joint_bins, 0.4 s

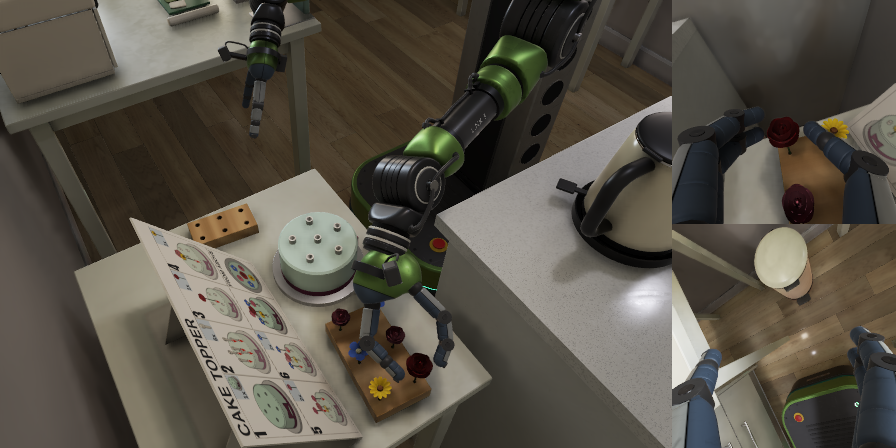R joints -3 -8 92 54 -54 90, 513 -112 28, 36 13 -92, -36 -89 -27, 126, tips 0 -75 146, 12 74 147, -12 74 147. L joints 17 7 75 -31 -28 134, 580 516 86, 15 87 -47, 92 -30 -25, 40, tips 0 29 146, 12 -28 147, -12 -28 147. Torso joints 560. Base. Camera 830 725 730, -34 -55 -77, -85 53 0

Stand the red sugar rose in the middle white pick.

128 128 128 128 128 128 255 128 128 128 128 128 128 128 128 128 128 128 128 128 128 128 52 128 124 128 128 131 128 128 131 128 128 128 128 128
